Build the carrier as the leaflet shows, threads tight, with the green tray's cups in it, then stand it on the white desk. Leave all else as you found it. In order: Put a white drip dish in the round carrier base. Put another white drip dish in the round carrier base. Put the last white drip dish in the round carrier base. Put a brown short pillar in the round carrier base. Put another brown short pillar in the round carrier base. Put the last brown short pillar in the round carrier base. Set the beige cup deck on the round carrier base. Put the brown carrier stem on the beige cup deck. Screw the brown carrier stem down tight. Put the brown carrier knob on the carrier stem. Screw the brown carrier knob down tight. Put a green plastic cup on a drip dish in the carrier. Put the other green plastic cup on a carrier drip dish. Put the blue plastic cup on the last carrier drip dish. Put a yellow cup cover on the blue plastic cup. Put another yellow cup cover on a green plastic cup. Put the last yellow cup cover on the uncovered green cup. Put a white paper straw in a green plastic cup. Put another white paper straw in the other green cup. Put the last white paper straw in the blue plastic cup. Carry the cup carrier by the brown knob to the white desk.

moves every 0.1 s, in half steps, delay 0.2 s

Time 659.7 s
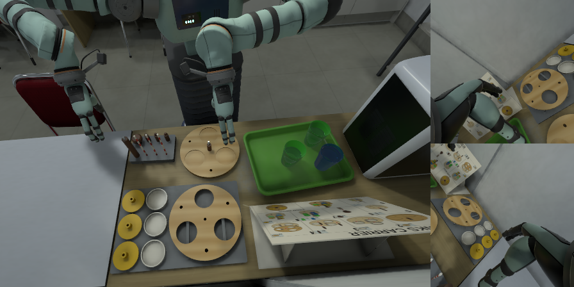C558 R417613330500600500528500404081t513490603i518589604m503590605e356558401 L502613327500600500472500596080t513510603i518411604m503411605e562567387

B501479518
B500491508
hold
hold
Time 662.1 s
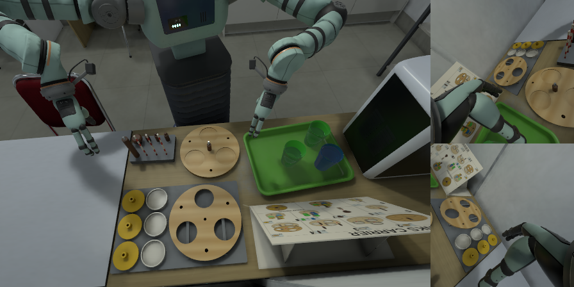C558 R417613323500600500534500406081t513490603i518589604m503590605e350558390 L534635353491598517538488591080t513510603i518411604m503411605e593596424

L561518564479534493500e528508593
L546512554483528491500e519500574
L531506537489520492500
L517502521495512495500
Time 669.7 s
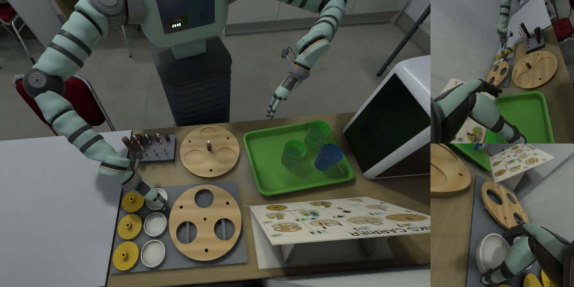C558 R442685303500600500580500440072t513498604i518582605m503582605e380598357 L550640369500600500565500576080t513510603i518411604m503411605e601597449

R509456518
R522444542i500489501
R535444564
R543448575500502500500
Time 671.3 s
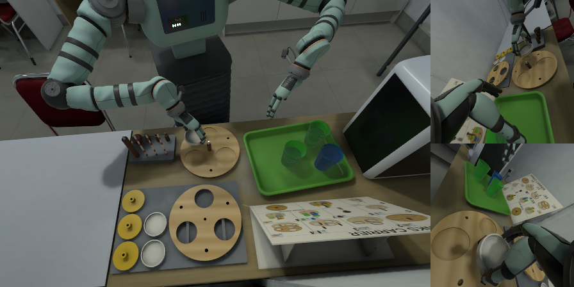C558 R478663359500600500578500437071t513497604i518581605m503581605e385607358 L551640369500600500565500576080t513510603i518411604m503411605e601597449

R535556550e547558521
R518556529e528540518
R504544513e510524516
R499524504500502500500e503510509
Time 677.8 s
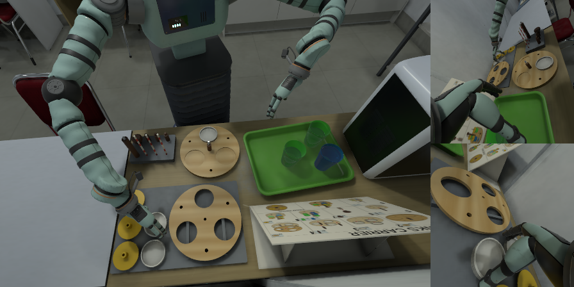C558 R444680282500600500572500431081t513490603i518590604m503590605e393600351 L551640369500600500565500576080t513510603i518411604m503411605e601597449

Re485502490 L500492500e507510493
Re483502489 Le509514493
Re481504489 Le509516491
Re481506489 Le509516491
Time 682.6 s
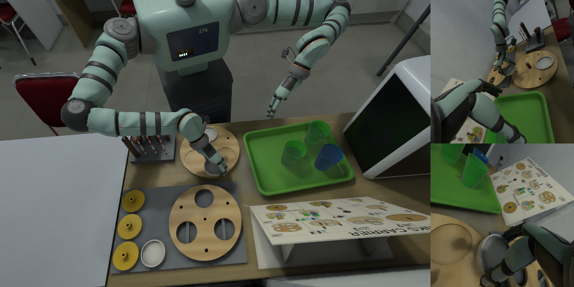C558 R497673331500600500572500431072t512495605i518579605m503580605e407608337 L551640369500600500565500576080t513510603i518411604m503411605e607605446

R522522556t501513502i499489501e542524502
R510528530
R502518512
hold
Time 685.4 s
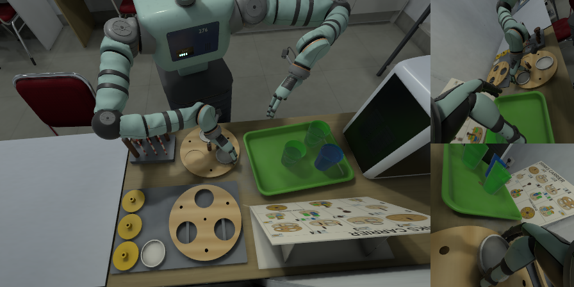C558 R506684346500600500572500431078t513492604i518583605m503582605e420619338 L551640369500600500565500576080t513510603i518411604m503411605e607605446

R490458462500510500500m501505500
R482462434500514500500i500502500m501500500
R468470416500516500500e468464495
R459476409500518500500
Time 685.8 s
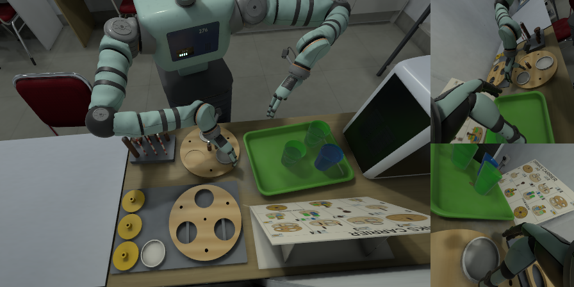C558 R504676338500600500568500426081t513490603i518589604m504591605e417613337 L551640369500600500565500576080t513510603i518411604m503411605e607605446

R451484412500518500500
R443488412498518500500
R436492415498516500500
R433494419500516500500
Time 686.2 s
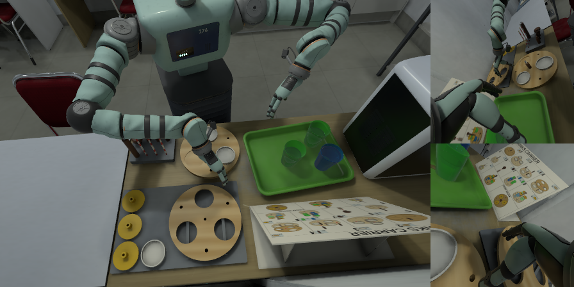C558 R493673318500600500557500418081t513490603i518589604m504590605e407608337 L551640369500600500565500576080t513510603i518411604m503411605e607605446

R433498419500518500500
R433502419498518500500e475490506
R433504421498516500500
R433502421498516500500
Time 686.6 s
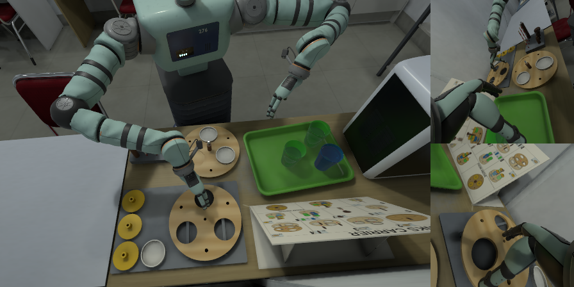C558 R478673299500600500546500411081t513490603i518589604m504590605e399605339 L551640369500600500565500576080t513510603i518411604m503411605e607605446

R433504421500518500500
R433506421500518500500
R433506421498518502500
R433504421498518502500
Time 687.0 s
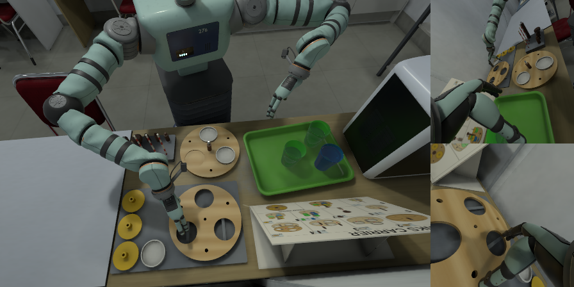C558 R464675281500600501534501406081t513490603i518589604m504590605e395605340 L550640369500600500565500576080t513510603i518411604m503411605e607605446

R435506423498518500500
R438508430498516500500
R453514448498512502500
R474520470498508502500
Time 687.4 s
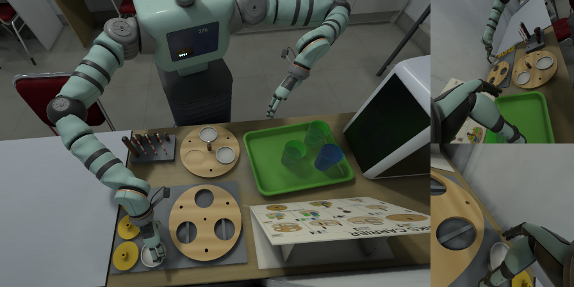C558 R449677264500600501521500402081t513490603i518589604m504590605e397608340 L550640369500600500565500576080t513510603i518411604m503411605e607605446

R488512488
R498502500
hold
hold
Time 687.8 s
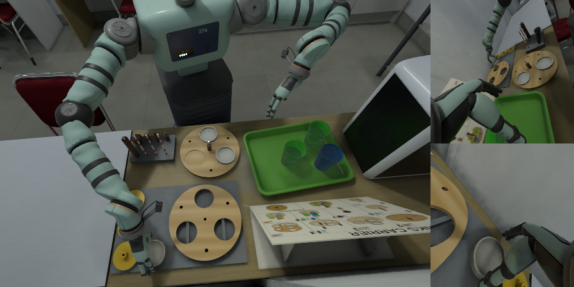C558 R445680259500600500518500402081t513490603i518589604m504590605e400611339 L550640369500600500565500576080t513510603i518411604m503411605e607605446

hold
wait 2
R501496504
hold
hold
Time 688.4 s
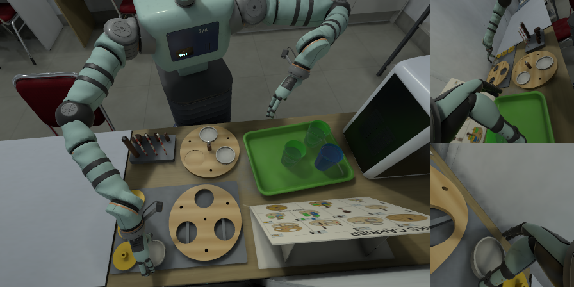C558 R446680259500600500518500402081t513490603i518589604m504590605e400611339 L550640369500600500565500576080t513510603i518411604m503411605e607605446

hold
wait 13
R500508502
R500516502500500498500
R497518504
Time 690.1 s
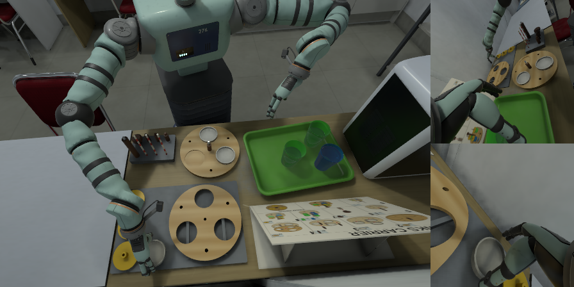C558 R446680259500600500518500402081t513490603i518589604m504590605e400611339 L550640369500600500565500576080t513510603i518411604m503411605e607605446

R499514504t500508502i500497501m500496501e512508498
R500508502t500510501i500495501m500494500
R500502502t500509501
Rt500506500i500495500m500495500
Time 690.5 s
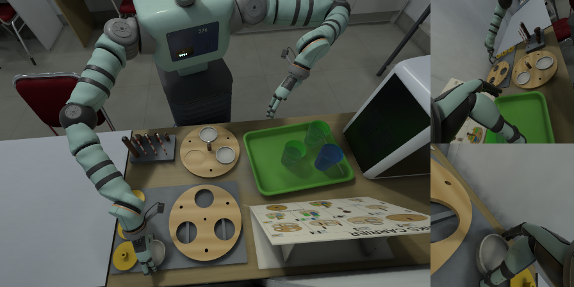C558 R446685259500600500518500402078t513496604i518586605m504586605e401613339 L550640369500600500565500576080t513510603i518411604m503411605e607605446

Rt500500501i500500501m500499500
Rt500507501i500497501m500498501
Rt500513501i500493502m500496501
Rt500517501i500490502m500495501
Rm500494500
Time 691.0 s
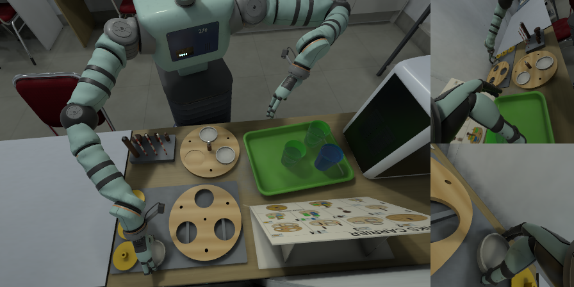C558 R446685259500600500518500402072t513499605i518584606m504584605e402613339 L550640369500600500565500576080t513510603i518411604m503411605e607605446

Ri499490502
R499492504t501515500
R502476514
R504456529
R511452560
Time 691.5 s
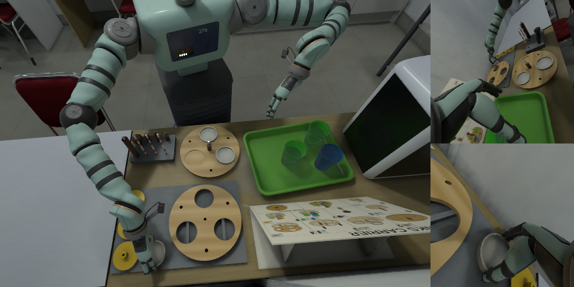C558 R446683260500600500518500402072t513500605i518584606m504584605e400612340 L551640368500600500565500576080t513510603i518411604m503411605e607605446

R517460590
R523472601502498500500
R529482604
R533490604e483486507
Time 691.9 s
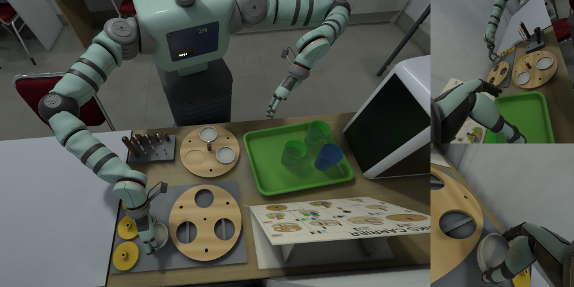C558 R450675277500600499518499402072t513500604i518584606m503584605e389604343 L550640369500600500565500576080t513510603i518411604m503411605e607605446

R535496604502498500500e489490504
R537498605
R537500605
R537500605
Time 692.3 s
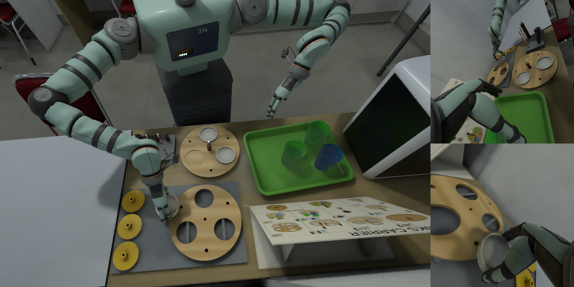C558 R457674300500600499519499402072t513500604i518584606m503584605e386603344 L551640369500600500565500576080t513510603i518411604m503411605e607605446

R537500605502498500500
R537502605
R537502605e543518484
R537500603e553520482
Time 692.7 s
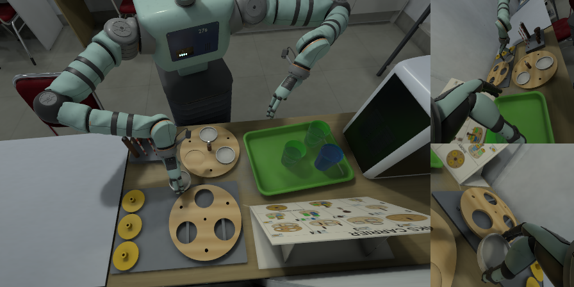C558 R465674319501600499520499402072t513500604i518584606m503584605e388605343 L550640369500600500565500576080t513510603i518411604m503411605e607605446

R534502596502498500500e557526484
R526512571e548528489
R516518543
R507512521
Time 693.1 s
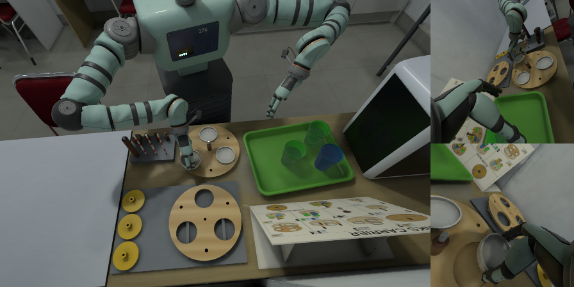C558 R472675340501600500521499402072t513500604i518584606m503584605e398610340 L551640369500600500565500576080t513510603i518411604m503411605e606605446

hold
hold
hold
hold
hold
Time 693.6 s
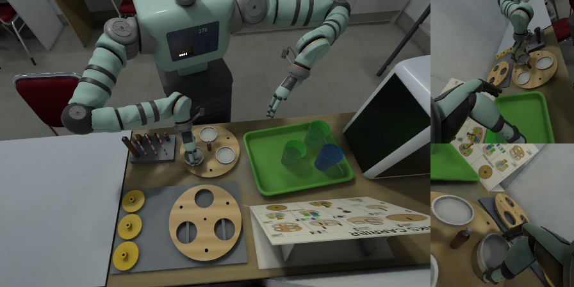C558 R474678344500600500521500402072t513500604i518584606m503584605e403613339 L551640369500600500565500576080t513510603i518411604m503411605e606605446

R496498501
hold
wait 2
R500508502
R501520504
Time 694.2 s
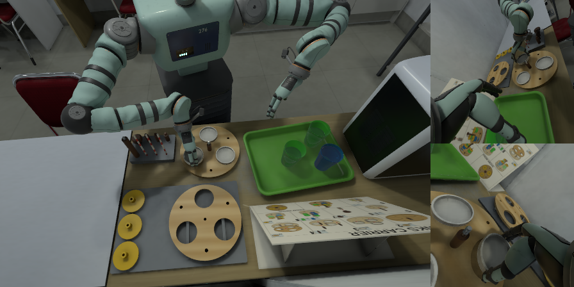C558 R474678344500600500521500402072t513500604i518584606m503584605e402613339 L551640369500600500565500576080t513510603i518411604m503411605e606605446

R499524504
R498520502
R498510502
hold
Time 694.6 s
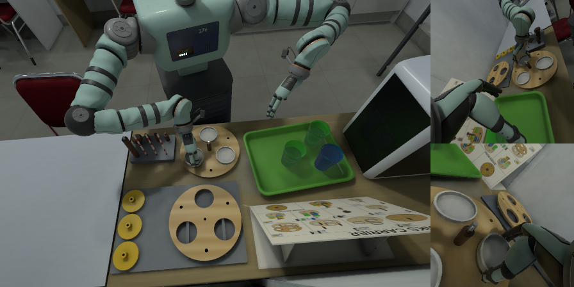C558 R474683344500600500521500402072t513500604i518584606m503584605e403617340 L551640369500600500565500576080t513510603i518411604m503411605e606605446

hold
Rt500511501i500493501m500496500
R500496502t500504500i500498500m500499500
Rt500499500i500501500m500501500
Rt500499500i500501500m500501500
Rt500498500i500501500m500502500
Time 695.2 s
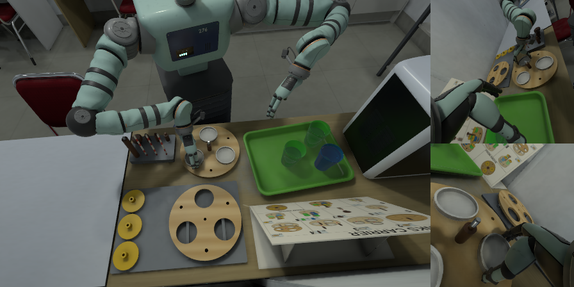C558 R474684344500600500521500402073t513499604i518585605m503584605e403617340 L551640369500600500565500576080t513510603i518411604m503411605e606605446

Rt500498500i500502499m500503500
Rt500494499m500504500
Rt500493499i500502499
hold
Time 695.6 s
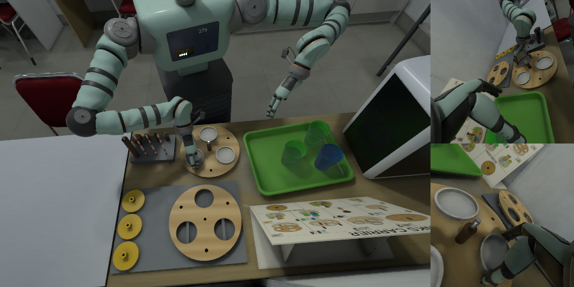C558 R474684344500600500521500402077t513496604i518587605m503586605e403617340 L551640369500600500565500576080t513510603i518411604m503411605e606605446

Ri500501500
Ri500501500 L498498502
R498492502e493508505
R498484500e486514514 L500500502e498500500
R498478502498500500500e483512522 Le496498501
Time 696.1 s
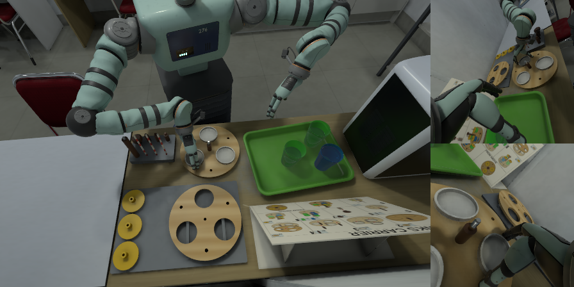C558 R474683344500600500521500402081t512489603i518589604m503589605e402618340 L551640369500600500565500576080t513510603i518411604m503411605e606605446

R497472504e482506526 L498498502e494496501
R500468502e484500526 Le492494501
R500466502e486494528 Le491492503
R498462502e486490528 Le489490504
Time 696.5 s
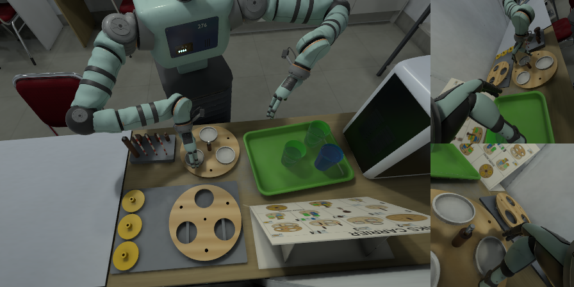C558 R474678344500600500521499402081t512489603i518589604m503589605e399619345 L551641369500600500565500576080t513510603i518411604m503411605e605603447

R498460502e487488530 Le489490504
R500460502e490488529 Le489488504
R500460502e490488529 Le489488504
R498464502e492490529 L498498502e489490504
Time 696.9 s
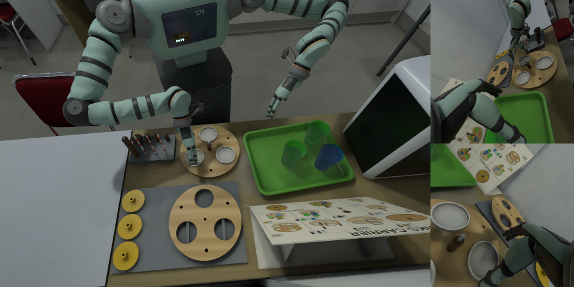C558 R474670344500600500521500402081t512489603i518589604m503589605e396616352 L551641369500600500565500576080t513510603i518411604m503411605e603600448

R498468502e492494529 L498496502e489488504
R498472502e494500527 Le491490505
R500478502e496508526 Le493492503
R500484502e496516526 L500496502
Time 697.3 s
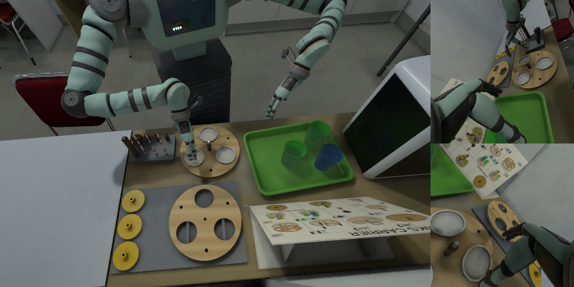C558 R474662344500600500521500402081t512489603i518589604m503589605e394615358 L551640369500600500565500576080t513510603i518411604m503411605e601597449

Re498524526
R498496502500500500500e499524518
Re499512508
hold
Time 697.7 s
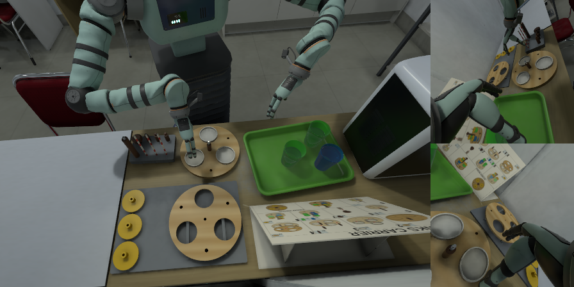C558 R474660344500600500521500402081t512489603i518589604m503589605e394619363 L551641369500600501565500576080t513510603i518411604m503411605e600596450

hold
hold
hold
hold
Ri501500500m501500500
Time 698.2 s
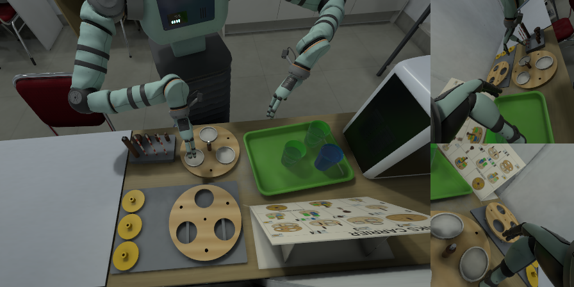C558 R474660344500600500521500402081t512489603i519589604m505589605e394620364 L551640369500600500565500576080t513510603i518411604m503411605e600596450

Ri502500500m502500500
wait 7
R484498512500486500500t500507501i500494501m500496500
R470500524500472500500t500513501i500488501m500491500
R462502526500468500500t500515501i500486501m500488500
R459504528500468498500t500512500i500488500m500488500
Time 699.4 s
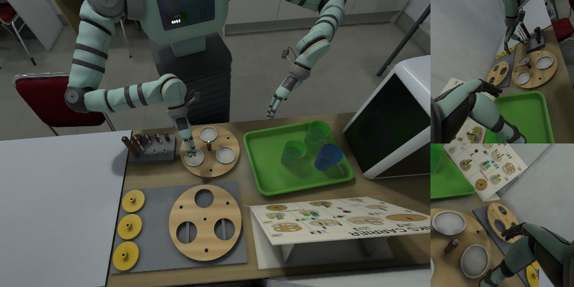C558 R471660347500600500531500405075t513496604i520582605m505585605e388617364 L551640369500600500565500576080t513510603i518411604m503411605e600596450

R461504528500466498500t500512500i500489500m500488500
R461502528500466500500t500513500i500489500m500488500
R461502528502466500500t500511500i500489500m500488500
R461502528502466500500t500504500i500495500m500493500
